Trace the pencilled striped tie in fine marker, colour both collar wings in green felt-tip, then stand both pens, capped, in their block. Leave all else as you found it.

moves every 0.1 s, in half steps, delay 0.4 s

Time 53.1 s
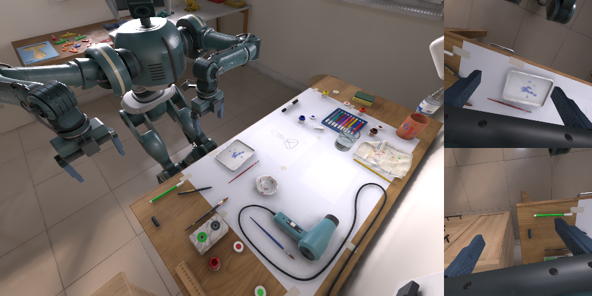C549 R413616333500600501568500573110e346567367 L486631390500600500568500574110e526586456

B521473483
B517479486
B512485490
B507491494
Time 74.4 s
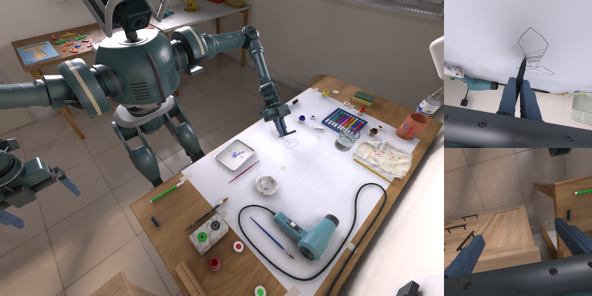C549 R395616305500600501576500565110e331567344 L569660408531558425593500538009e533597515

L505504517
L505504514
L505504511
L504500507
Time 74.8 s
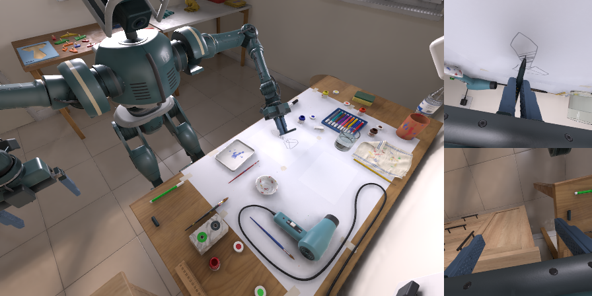C549 R395616305500600501576500565110e331567344 L570660411531558425593500538009e531596517

L500496500
L489496480
L480498461
L485502470
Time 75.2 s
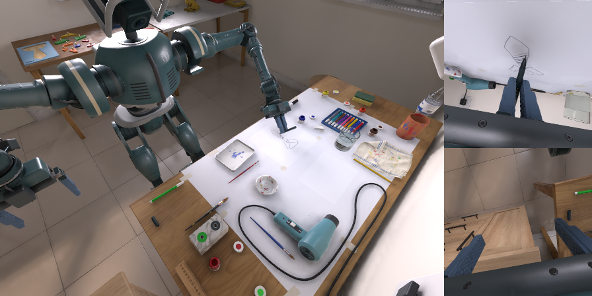C549 R395616305500600501576500565110e331567344 L570660414531558425593500538009e530595518

L495506491
L500506503
L503504509
L504504513
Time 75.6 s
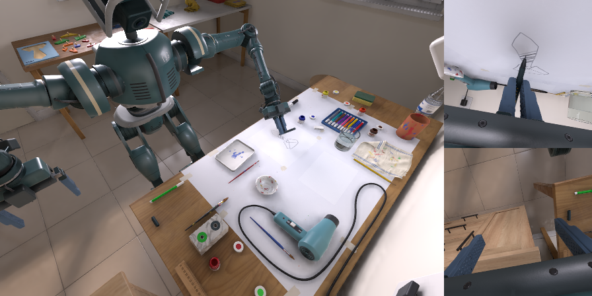C549 R395616305500600501576500565110e331567344 L568660410531559425593500538009e532596516

L505504517
L507504521
L507504521
L507504521
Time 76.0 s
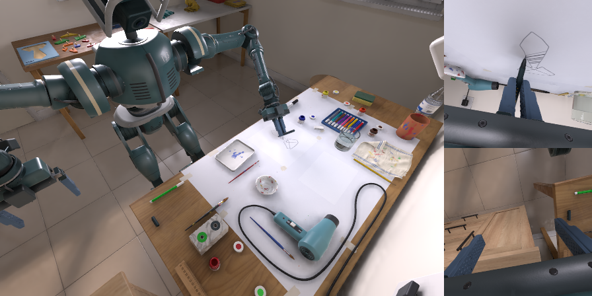C549 R395616305500600501576500565110e331567344 L568660409531558425593500538009e532596516

L507504519
L507504516
L504504513
L503500509
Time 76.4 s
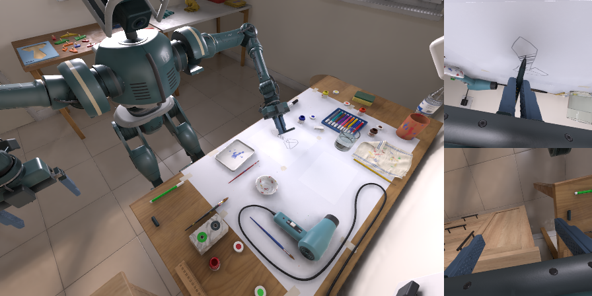C549 R395616305500600501576500565110e331567344 L569660412531558425593500538009e531595518

L503496500
L508494482
L515494464
L518496455
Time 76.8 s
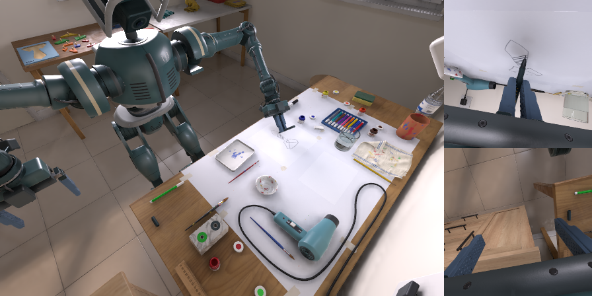C549 R395616305500600501576500565110e331567344 L570660415531558425593500538009e530594519

L520498454e528512463
L521500455e526508461
L519500459
L511504476
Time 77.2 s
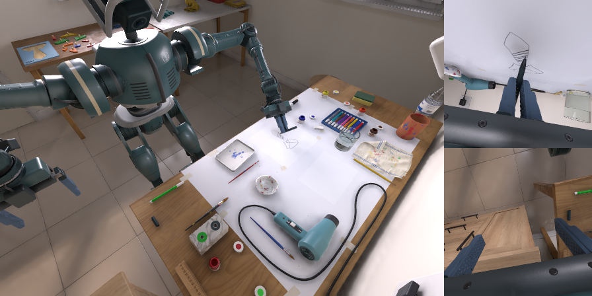C549 R395616305500600501576500565110e331567343 L571660412531559425593500538009e531596517

L503504492
L500504500
L500504500
hold
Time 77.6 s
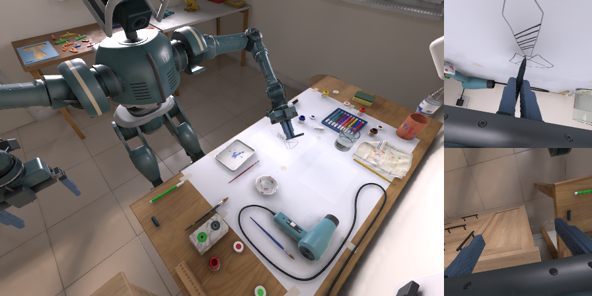C549 R395616305500600501576500565110e331567344 L576660402531559425593500538009e537598509

L500502500
hold
hold
L497502503
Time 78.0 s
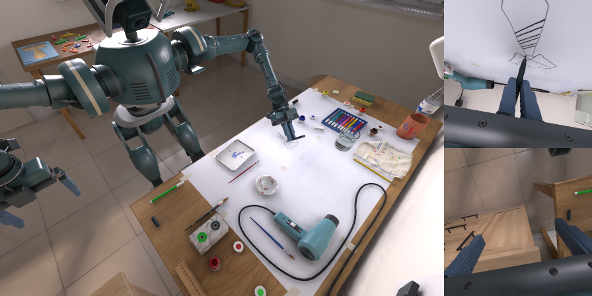C549 R395616305500600501576500565110e331567343 L576660401531559425592500538009e537599508

L496504504
L493504507
L490504510
L486504511
L484504512
L484504515
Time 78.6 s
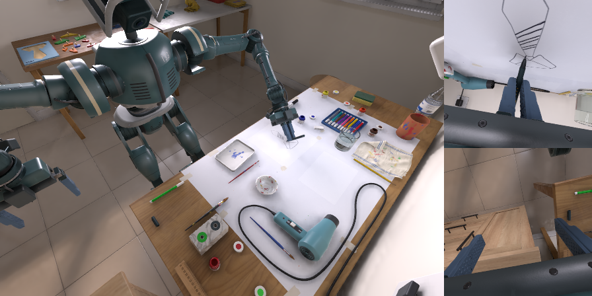C549 R395616305500600501576500565110e331567343 L575660401531558425592500538009e537599508

L483504514
L483504514
L483504514
L485504514
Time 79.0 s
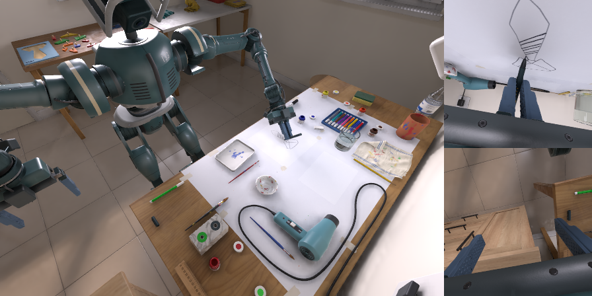C549 R395616305500600501576500565110e331567343 L573660404531558425593500538009e536598510

L485504514
L485504514
L484504515
L484504515
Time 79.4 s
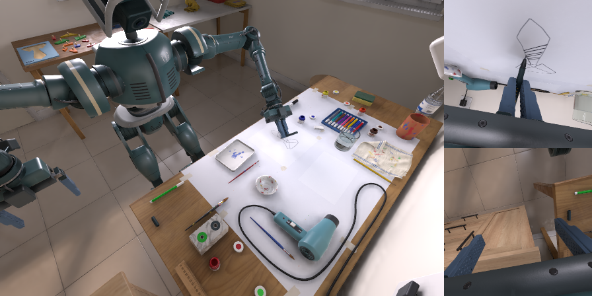C549 R395616305500600501576500565110e331567343 L570660406531558425593500538009e534597513

L485504514
L485504514
L487504512
L487504510
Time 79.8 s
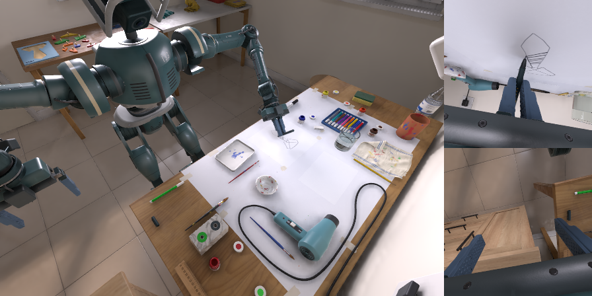C549 R395616305500600501576500565110e331567343 L567660409531558425593500538009e532596516

L490506507
L491506508
L494506511
L495506515
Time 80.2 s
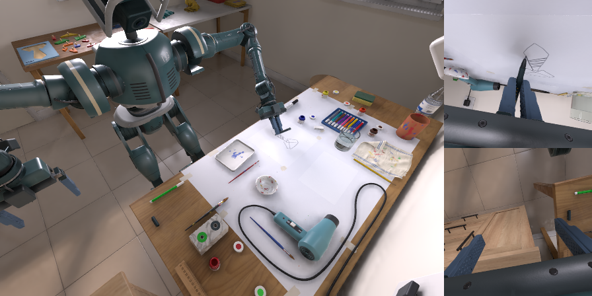C549 R395616305500600501576500565110e331567343 L564660412531558425593500538009e531595518

L494506520
L495506521
L497506523
L499506520
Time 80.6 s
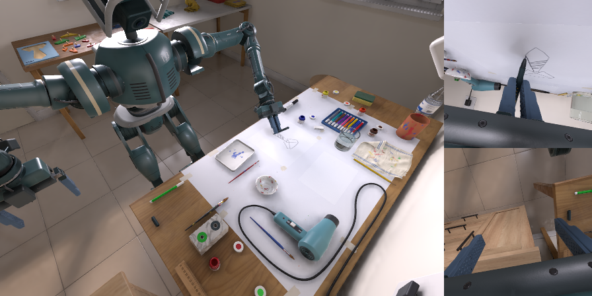C549 R395616305500600501576500565110e331567344 L563660413531558425593500538009e530594519

L498506516
L500506511
L501506510
L501502507
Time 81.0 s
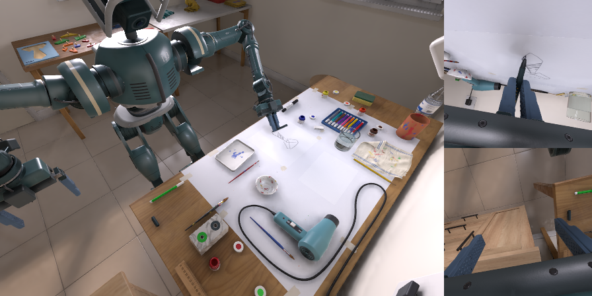C549 R395616305500600501576499565110e331567344 L562660417531558424593500538009e527593522

L503498500
L515496483
L528494468
L535496461
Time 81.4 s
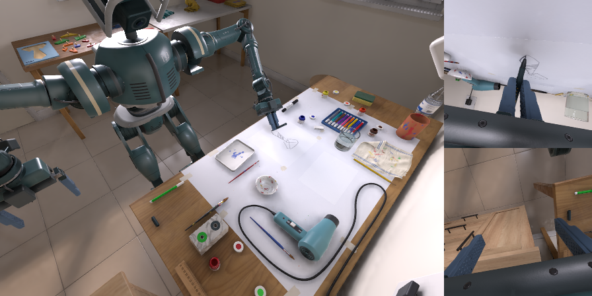C549 R395616305500600501576499565110e331567344 L562660419531558425593500538009e526592523

L536498460
L538498461
L536496463
L535498461
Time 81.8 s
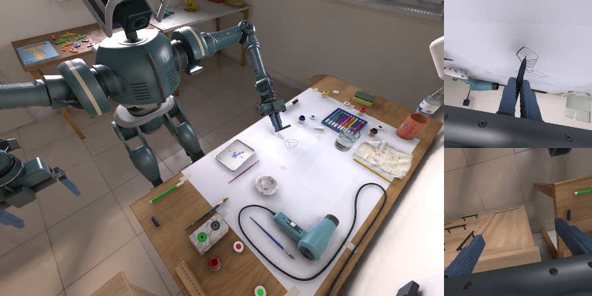C549 R395616305500600501576500565110e331567343 L566660415530559425593500538009e528593521

L535502464
L523502478
L507504493
L500504500
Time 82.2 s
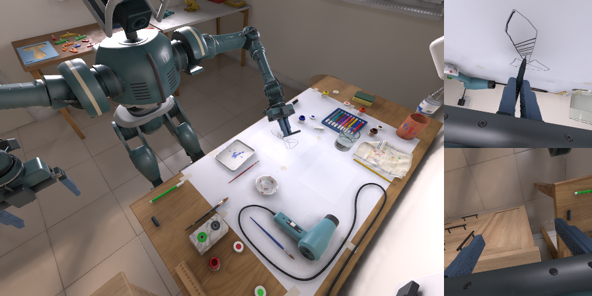C549 R395616305500600501576500565110e331567343 L574659406531559425593500538009e534598514

L499506501
hold
hold
L497504506
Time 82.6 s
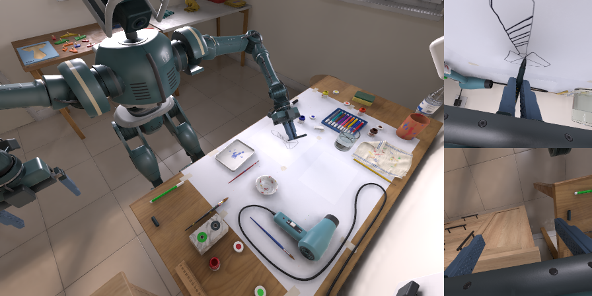C549 R395616305500600501576500565110e331567343 L578660402531559425592500538009e536600509

L494504508
L493504513
L491504514
L491504517
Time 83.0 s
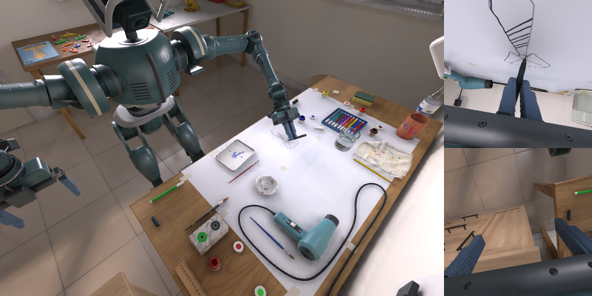C549 R395616305500600501576500565110e331567344 L578660402531558425592500538009e536600509

L490504518
L488504520
L488504520
L490504518
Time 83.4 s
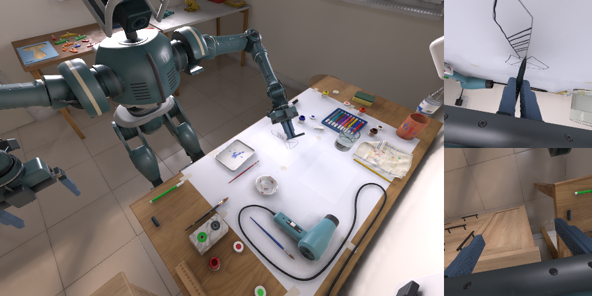C549 R395616305500600501576500565110e331567343 L576660405531558425592500538009e536599510

L491504520
L491504520
L490506518
L490506518
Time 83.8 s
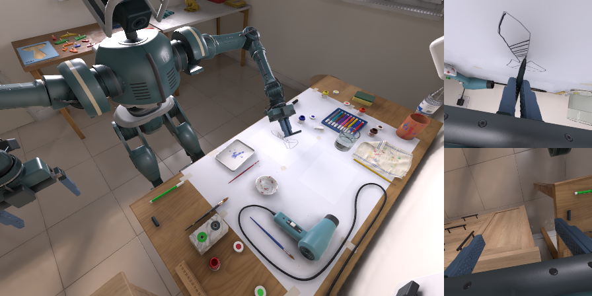C549 R395616305500600501576500565110e331567343 L574660408531558425593500538009e534598514

L488506520
L488506520
L488506520
L488506520
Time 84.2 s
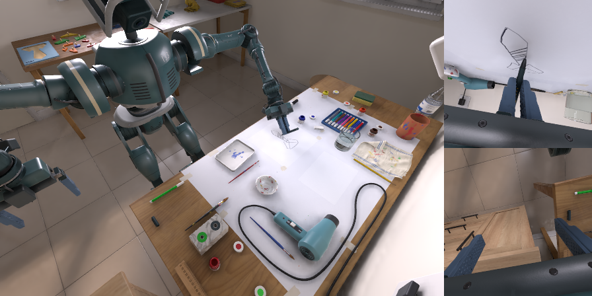C549 R395616305500600501576500565110e331567343 L572660412531558425593500538009e532596516

L490506518
L491506514
L491506511
L491506508
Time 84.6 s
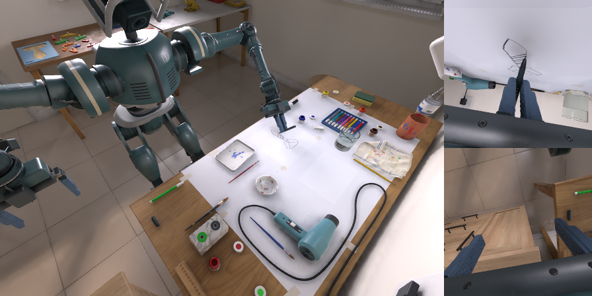C549 R395616305500600501576500565110e331567343 L570660415531558425593500538009e530594519

L490506507
L486506508
L483506508
L481506507
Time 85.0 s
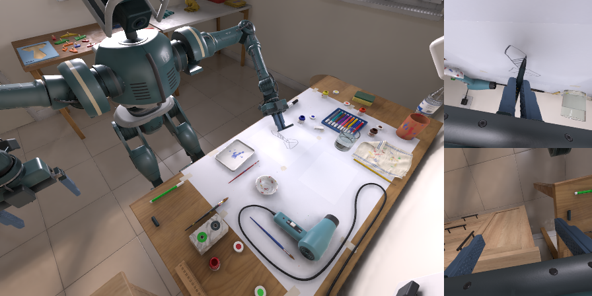C549 R395616305500600501576500565110e331567343 L568660418531558425593500538009e528593521

L479506504
L479506504
L483506502
L487506501
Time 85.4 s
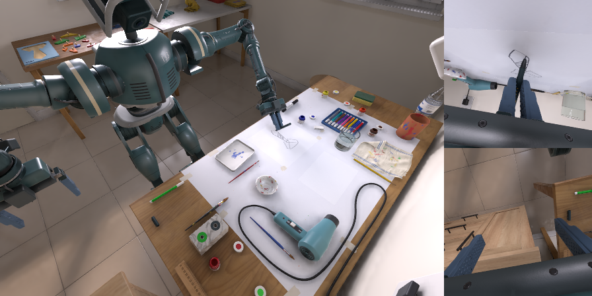C549 R395616305500600501576500565110e331567343 L566660419531558425593499538009e527592522

L490504501
L492500500
L497494500
L506486500
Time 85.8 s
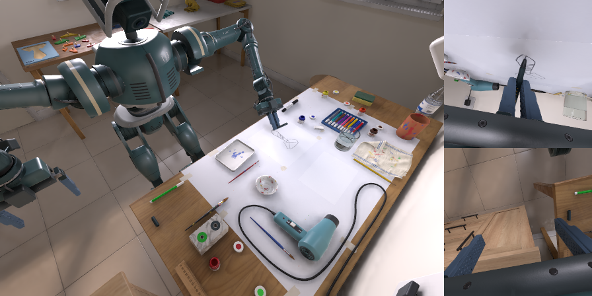C549 R395616305500600501576500565110e331567343 L563660419531558425593499538009e526592523

L510480502
L516480502
L520484503
L517492503
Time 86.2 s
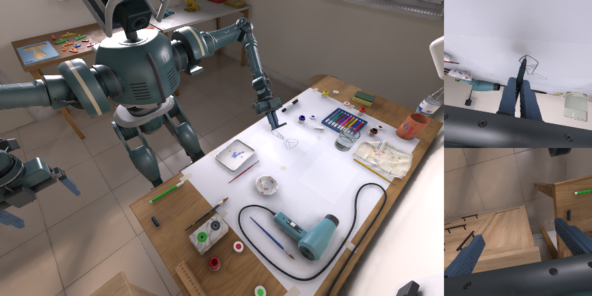C549 R395616305500600501576500565110e331567344 L562659419531559425593500538009e526591524

L510496502
L506498500
hold
hold
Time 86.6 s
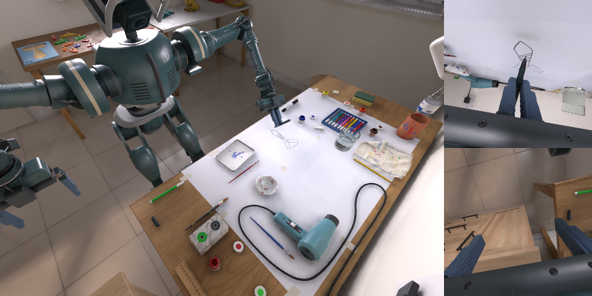C549 R395616305500600501576500565110e331567344 L565656420531559425593500538009e525590524

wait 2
R501502501500502500500
R504502502499504499500
R507504502497506497500
R510506502494510497500
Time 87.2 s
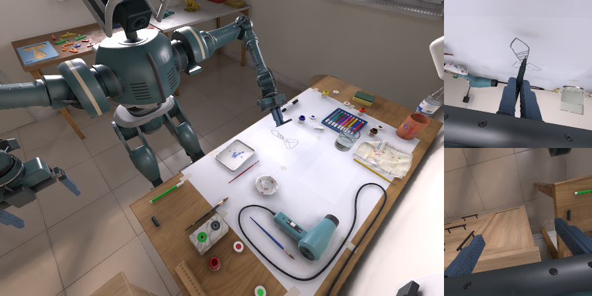C549 R395616305500600501576500565110e331567343 L566655420531559425592500538009e525589524

R513508502493512496500
R517508503493514493500
R518508505492518491500
R522510506490522490500e493518498
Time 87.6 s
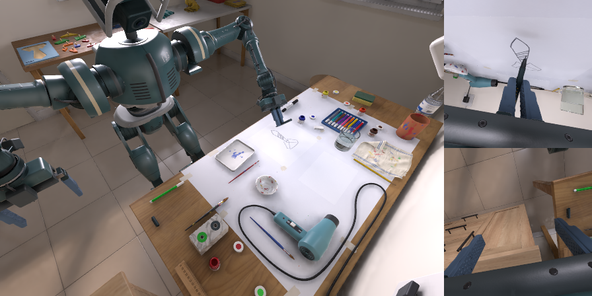C549 R396616305501600499578499562110e331567344 L566655420531559425593500538009e525589524

R528510506490522487500e494522497
R535510505489524483500
R545510496484524474500
R557508473473518465500e489538497
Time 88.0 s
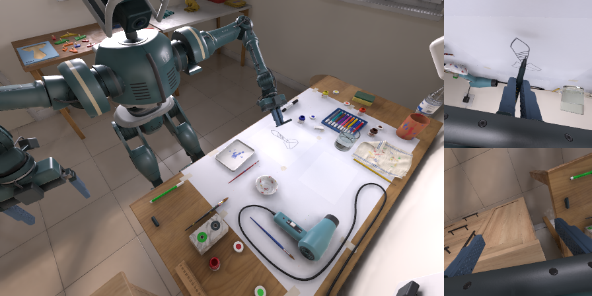C549 R400618306506600492585499552110e330569344 L566655420531559425593500538009e525589524

R562500449466506461500e489544497
R564490437460496461500e494548494
R567480437456488462500e496554493
R572466445452484461500e499552493
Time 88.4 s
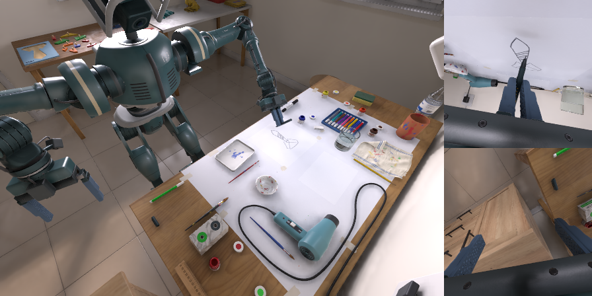C549 R409620306520596479592489537110e328574343 L566655420531559425593500538009e525589524

R580454457450478459500e503552492
R584444472447472462500e507554490
R581440484441468465500e513552488
R578438495436464470500e516550488
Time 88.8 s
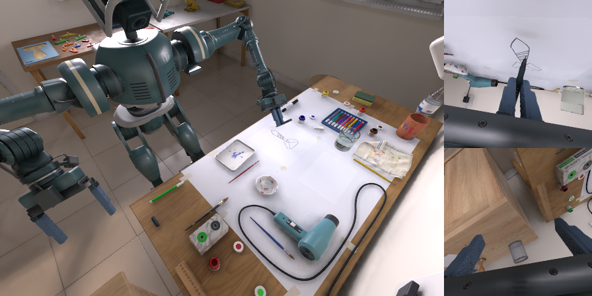C549 R423618293547576454585476547110e327584342 L566655420531559425593500538009e525589524

R578438509428462477500e523548484
R576440530424460481500e526548484
R574448554421456484500e527548485
R572458578420454485500e532546484
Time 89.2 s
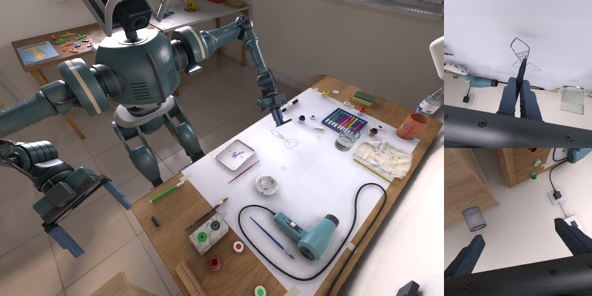C549 R441606288574537445565478573110e328595340 L566656420531559425593500538009e526589524

R570468602418452487500e536544483
R565484623417450488500e540540481
R554500639417448488500e541536483
R546522653417446491500e547534483
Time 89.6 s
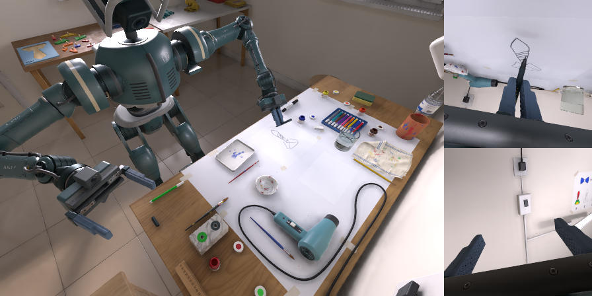C549 R458593297593497463537519591110e334606337 L566655420531559425593500538009e525589524

R533540656417444491500
R520556658417442491500
R505562650415440489500
R489568637413440486500e556512480
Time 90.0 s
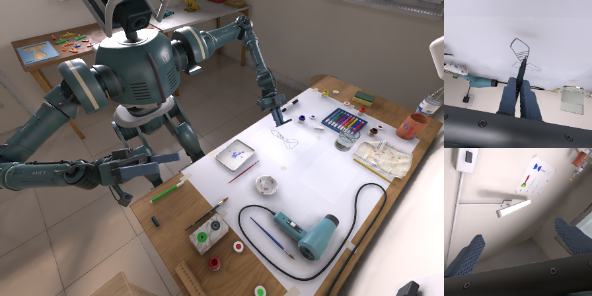C549 R471591326597478509509570571110e342614333 L566655420531559425593500538009e525589524

R480576615413440486500e557512482
R475586593415442489500e560504482
R473592567418444492500e557496482
R471596542421448495500e557490484
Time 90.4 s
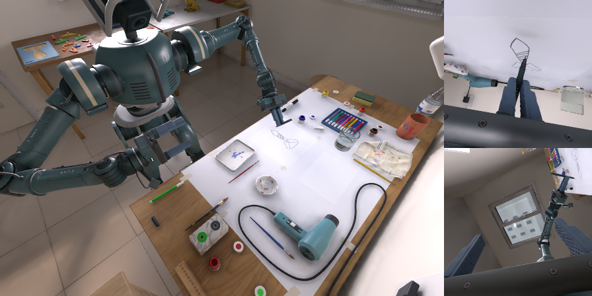C549 R473603359580493560497599515110e353619328 L566656420531559425592500538009e526589524

R471594516421450498500e553490486
R473586495425454499500e553488489
R478576480431458502500e550484489
R481566466433462505500e548482490
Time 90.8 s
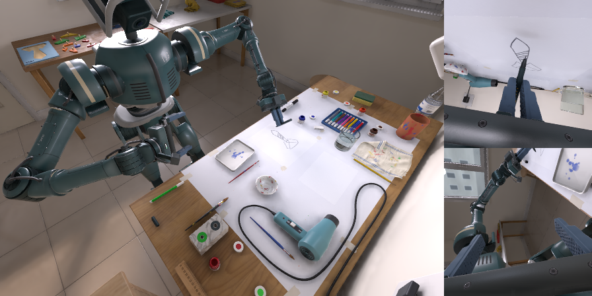C549 R468622377549533581513589455110e366620325 L566655420531559425592500538009e525589524

R486552456439466508500e548482493
R489540450445470508500e541482494
R490530449449474507500e534482495
R494518450455478507500e530484497
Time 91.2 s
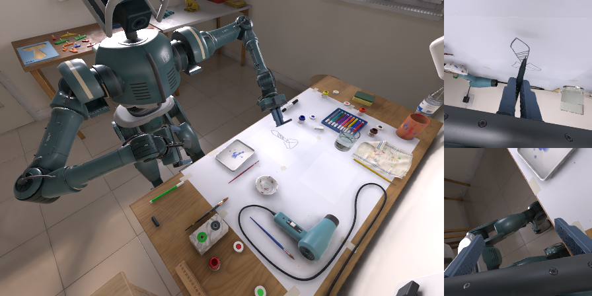C549 R462641375523574563535554423110e377618322 L566656420531559425593500538009e525589524

R497510453460482507500e528484498
R497506459464486506500e523486498
R497502465470488506500e517490498
R498498472477490505500e516492499
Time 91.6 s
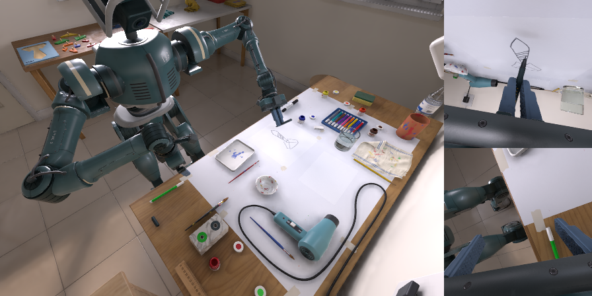C549 R460648364508595531551523417110e386614321 L566655420531559425593500538009e525589524

R501498477484494504500
R500498486489496503500
hold
hold
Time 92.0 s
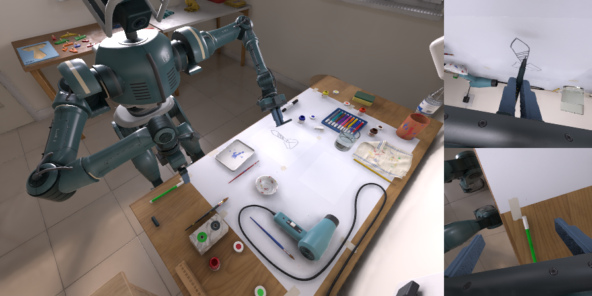C549 R459649355502600507559505419110e391611320 L566655420531559425593500538009e526589524

hold
R500500500
hold
L501500501506498503500
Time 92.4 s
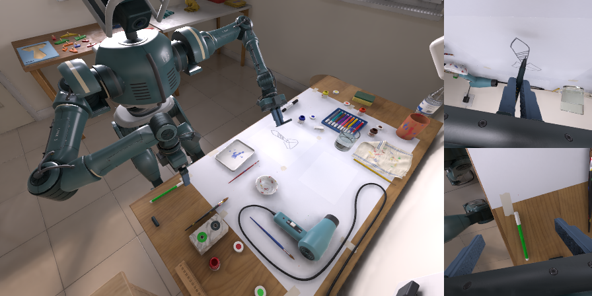C549 R459649353500600500561500421110e393610320 L566655420531559425593500538009e525589524

L504504504513496507500
L507506507521492513500
L511508509526490516500
L515508510529490516500
L521508513529490516500
L524508516531490518500
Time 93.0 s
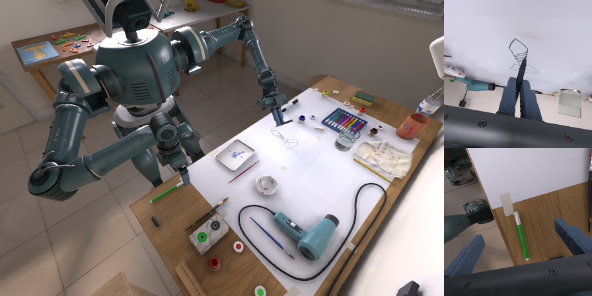C549 R459649353500600500561500421110e393610320 L567656421530564430592501540009e526589523

L526508516531490518500
L528510515529490516500
L526510516529490516500
L525510518531490518500e528514457
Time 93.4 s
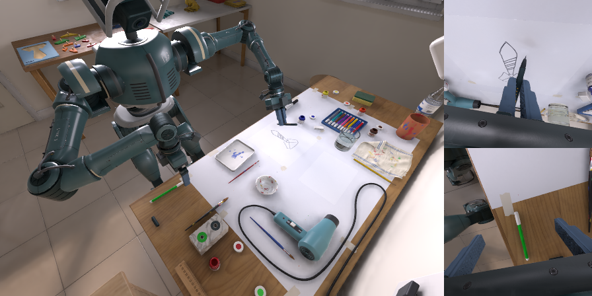C549 R459649353500600500561500421110e393610320 L571658423525581448588503548009e529592520

L524510516531488518500e527512453
L519510515529488516500e525518448
L514514515529490516500
L508516512526492516500
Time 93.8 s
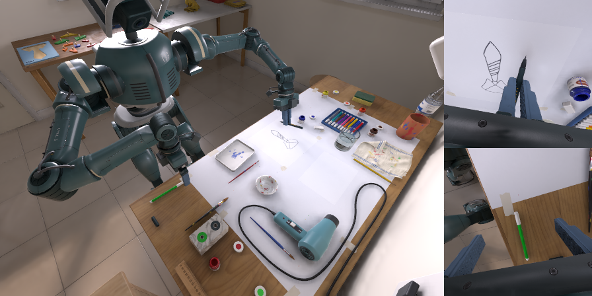C549 R459649353500600500561500421110e393610320 L576660427516594469583504555009e534598512

L504518507524492513500
L501522504515494507500
L499526501
L499524501
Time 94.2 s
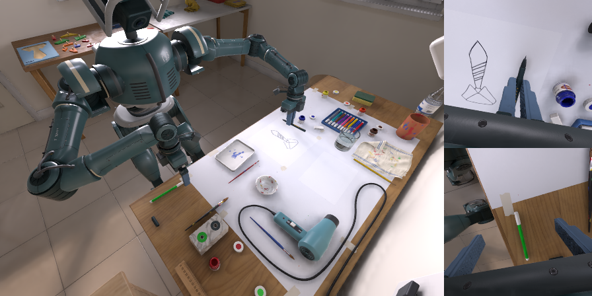C549 R459649353500600500561500421110e393610320 L580662430505599491578502562009e540601501

L500516500
L500508500
hold
hold
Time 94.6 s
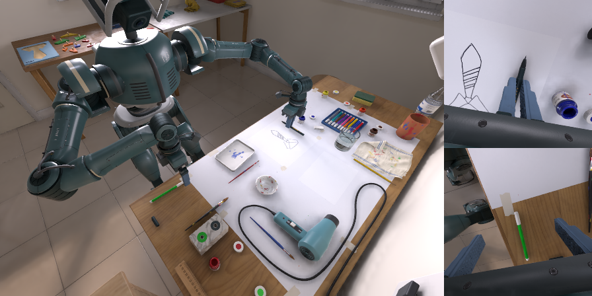C549 R459649353500600500561500421110e393610320 L580667431500600500576500565009e542604495

L500500500
L500500500501500501515
hold
hold
hold
